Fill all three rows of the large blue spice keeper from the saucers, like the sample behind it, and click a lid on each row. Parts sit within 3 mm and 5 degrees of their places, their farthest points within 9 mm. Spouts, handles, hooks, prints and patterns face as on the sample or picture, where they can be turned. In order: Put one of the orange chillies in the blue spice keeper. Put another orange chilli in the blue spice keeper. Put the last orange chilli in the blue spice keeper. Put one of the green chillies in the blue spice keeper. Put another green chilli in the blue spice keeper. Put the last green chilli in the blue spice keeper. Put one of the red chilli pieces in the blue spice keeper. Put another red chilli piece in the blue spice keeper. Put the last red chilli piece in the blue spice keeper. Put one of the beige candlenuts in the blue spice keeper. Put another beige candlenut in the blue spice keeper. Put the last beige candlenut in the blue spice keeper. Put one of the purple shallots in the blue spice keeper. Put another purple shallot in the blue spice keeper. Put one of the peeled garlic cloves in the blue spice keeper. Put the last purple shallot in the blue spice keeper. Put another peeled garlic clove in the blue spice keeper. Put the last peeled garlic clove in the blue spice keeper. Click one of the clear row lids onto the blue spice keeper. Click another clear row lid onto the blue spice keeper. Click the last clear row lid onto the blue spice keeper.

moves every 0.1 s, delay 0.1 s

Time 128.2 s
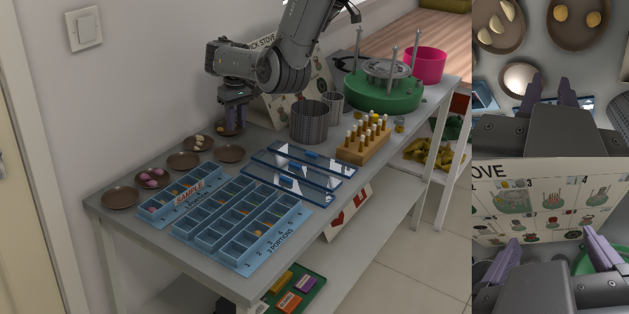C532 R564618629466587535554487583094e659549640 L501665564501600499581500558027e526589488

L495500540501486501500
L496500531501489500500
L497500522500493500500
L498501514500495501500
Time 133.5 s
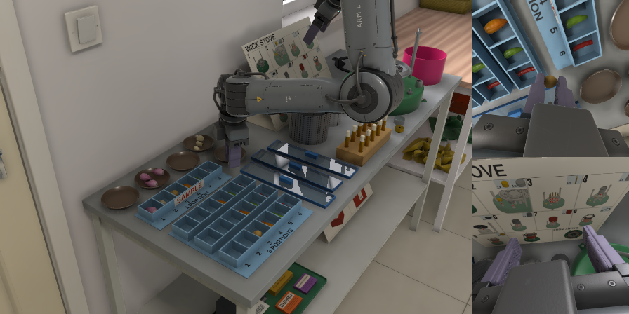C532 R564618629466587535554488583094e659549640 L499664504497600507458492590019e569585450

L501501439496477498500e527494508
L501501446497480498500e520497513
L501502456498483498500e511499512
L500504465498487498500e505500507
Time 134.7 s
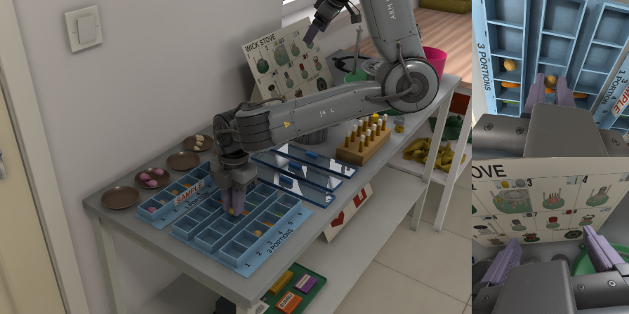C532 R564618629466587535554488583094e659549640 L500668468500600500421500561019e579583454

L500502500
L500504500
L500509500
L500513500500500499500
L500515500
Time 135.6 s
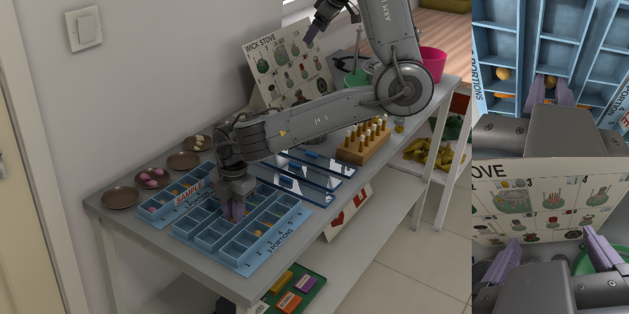C532 R564618629466587535554488583094e659549640 L500676468501600500421501561019e576583450

L500501500500500500500
hold
L500500500
hold
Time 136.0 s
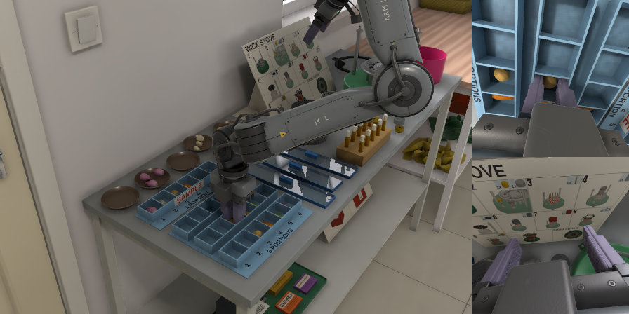C532 R564618629466587535554488583094e659549640 L500677468500600500421500561022e575583449

hold
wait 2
L500496500
L500490500
L500482500
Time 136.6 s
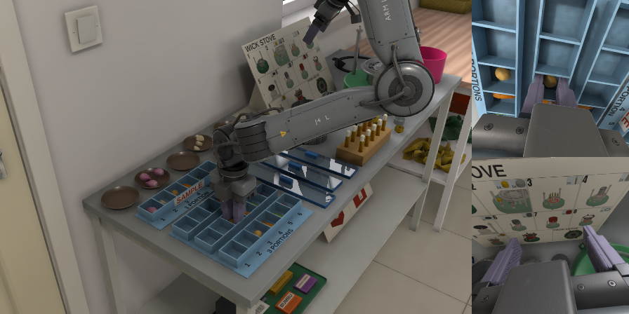C532 R564618629466587535554488583094e659549640 L500675468500600500421500561022e576583449

L500477501500500500504
L500478502500501500500
L500482504500502500500e502503515
L498489510500505500500e498502506
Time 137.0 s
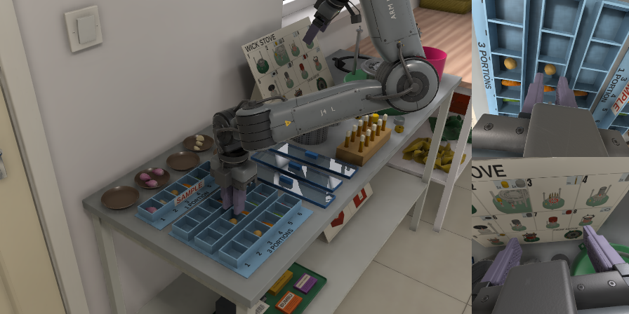C532 R564618629466587535554488583094e659549640 L500665469500600500422500563026e579584457

L497496517500509500500e494501498
L497500527500515500500e489501492
L497500537500520499500e484503489
L495500548500526500500e475505489
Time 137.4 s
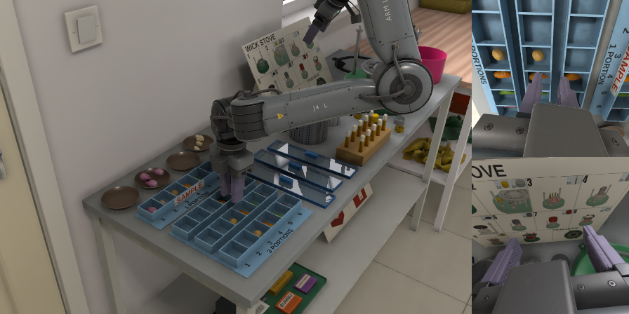C532 R564618629466587535554488583094e659549640 L499665478500600500434500575026e577584455

L494500557500531500500e467508493
L494500563500534500500
L493500568501537500500
L493500570501538500500
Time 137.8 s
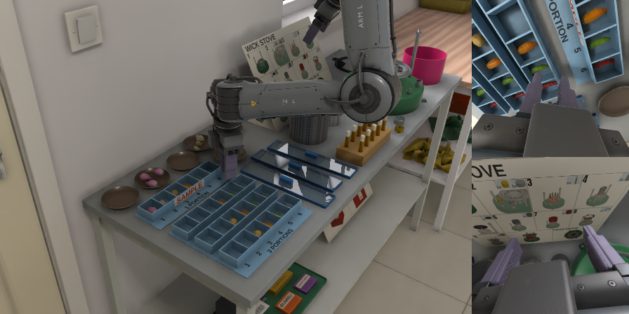C532 R564618629466587535554488583094e659549640 L496665507500600500484500599026e558589454

L493500570500538500500
L493500569500538499500
L493500571501538499500
L493499571501537500500
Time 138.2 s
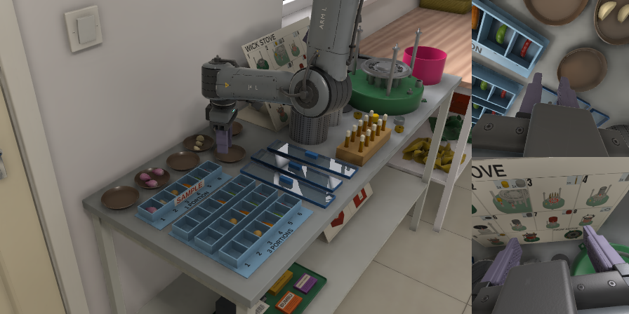C532 R564618629466587535554488583094e659549639 L493665538500600500541500591026e537592470

L493499567500536500500
L494500563500535499500
L495500558501532499500e460481548
L496499548501526500500
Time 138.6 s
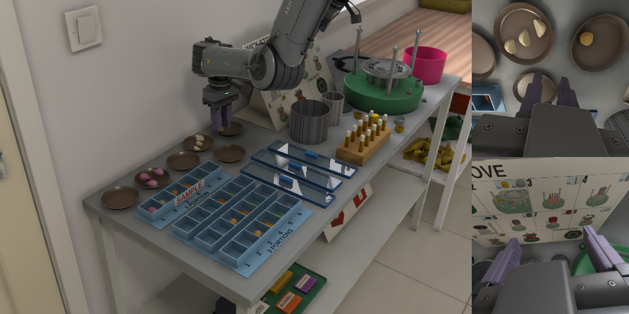C532 R564618629466587535554487583094e659549639 L491665563500600499578500562026e523588486

L496499537501520500500
L498500527501515500500
L498500519500510500500
L499500510500505500500
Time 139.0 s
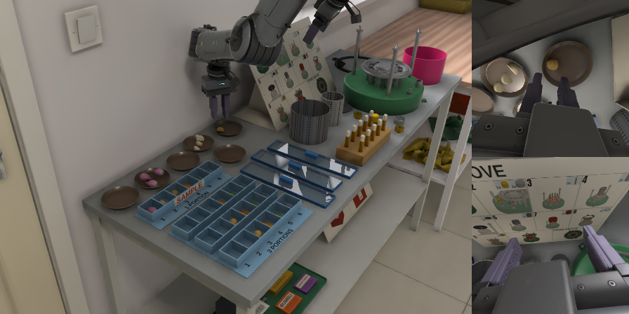C532 R564618629466587535554488583094e659549639 L489665579500600499593500536026e512579504

L500500504
L500500500500501500500
hold
hold
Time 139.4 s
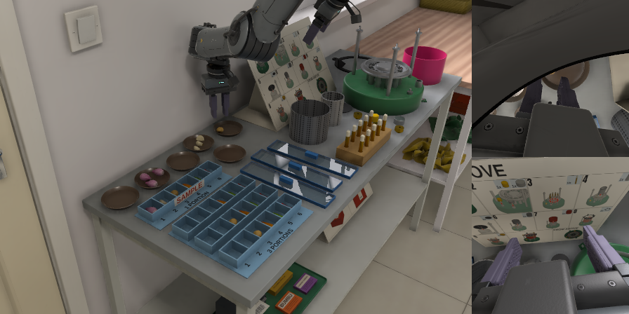C532 R564618629466587535554488583094e659549639 L489665580500600500594500534026e511579505

hold
L501503499500499500500
L500506499500498500500
L500512499500498500500
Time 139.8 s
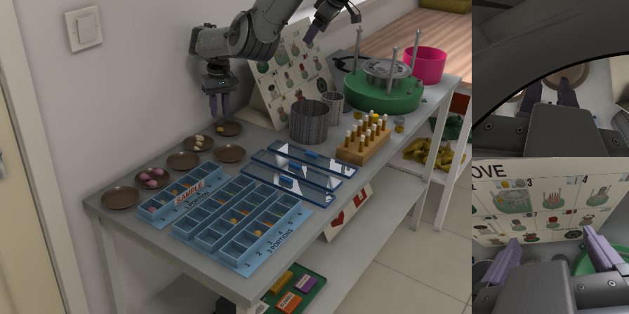C532 R564618629466587535554488583094e659549640 L489665580500600500594500535026e511579505

L500517499500498500500
L501519499500498500500
L501518500
L501514500
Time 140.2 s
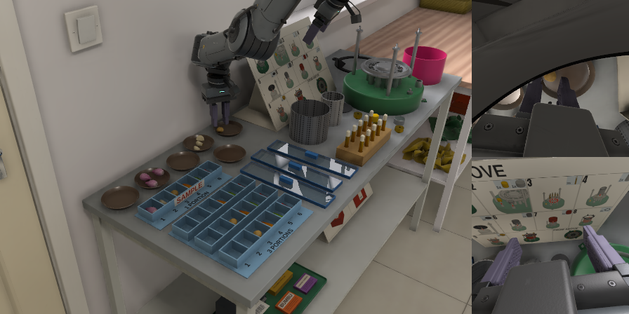C532 R564618629466587535554488583094e659549639 L489674580500600499593500538026e511578508

L500508500
L501503501
L503500502
L506500502
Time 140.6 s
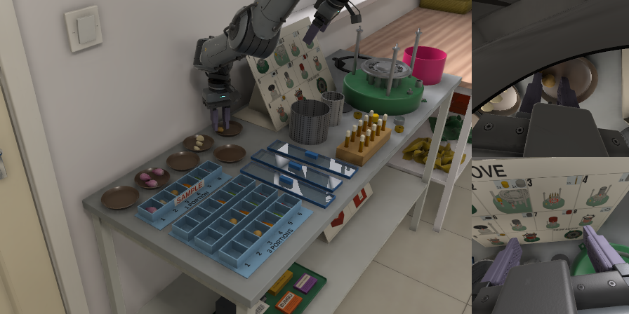C532 R564618629466587535554488583094e659549639 L490676580500600500593500538026e512577509

L508500502
L507500503
L504500502
hold
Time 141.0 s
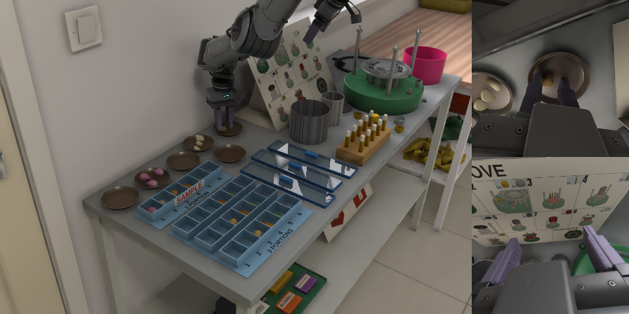C532 R564618629466587535554488583094e659549639 L492676581500600500593500538026e513578509

hold
L499501499
L498500499
hold
hold
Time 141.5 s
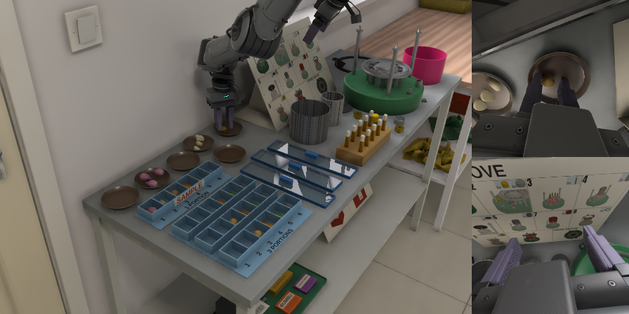C532 R564618629466587535554488583094e659549640 L492676581500600500593500538026e513578509

hold
L499502500500499500500
L499504500
L500505500
L500504500
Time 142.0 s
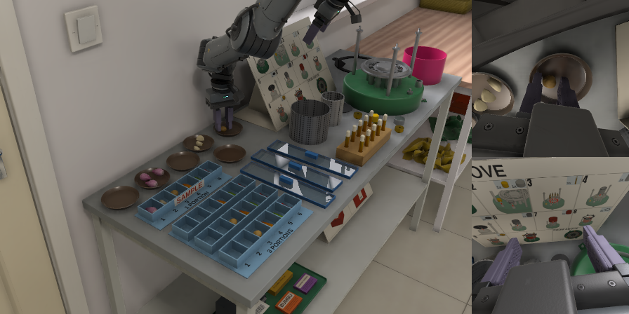C532 R564618629466587535554488583094e659549640 L492677581500600500592500539026e513578509

L500502500
hold
hold
L500500500500499500493
hold
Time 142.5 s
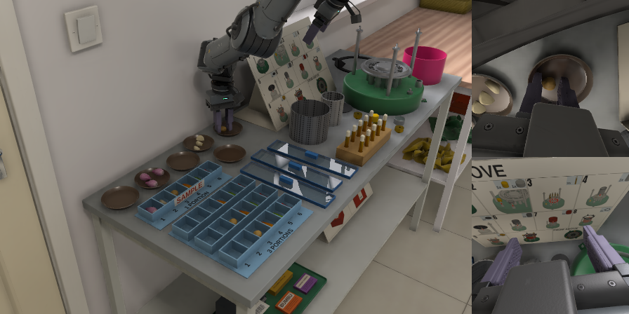C532 R564618629466587535554488583094e659549639 L492678581500600500592500538026e513578510

hold
hold
hold
hold
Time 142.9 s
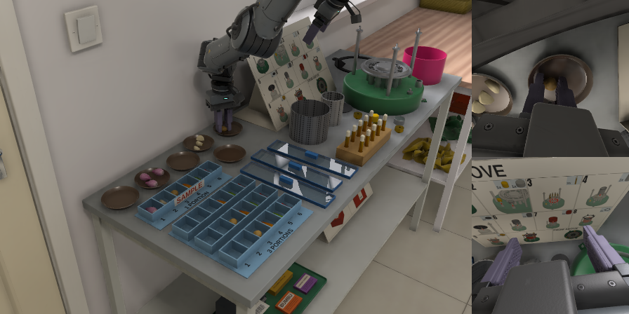C532 R564618629466587535554488583094e659549639 L492678581500600500592500539020e513578510

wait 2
L500496500
L500491500
L500483499
L500477497500501500500
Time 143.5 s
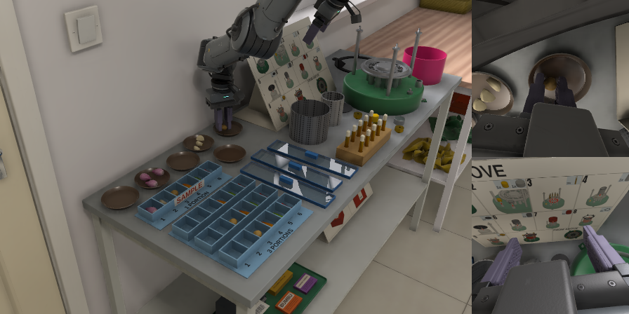C532 R564618629466587535554488583094e659549640 L492675581500600500592500539020e513579507

L499477492500503500500
L499480485500505500500
L499489473500508500500
L498497461500511499500
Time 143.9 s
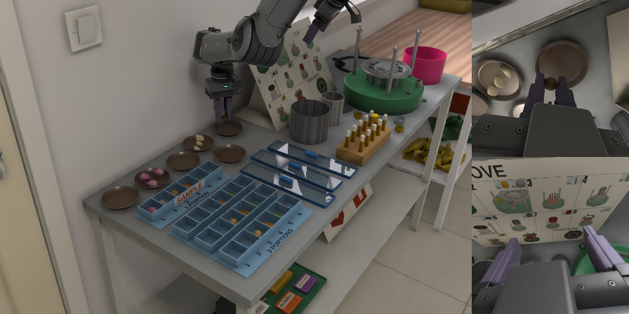C532 R564618629466587535554488583094e659548640 L492666577500600500593500535020e513581501

L497500449499514499500e496507458
L496500441500517500500
L496501434500520500500
L497501430499521499500
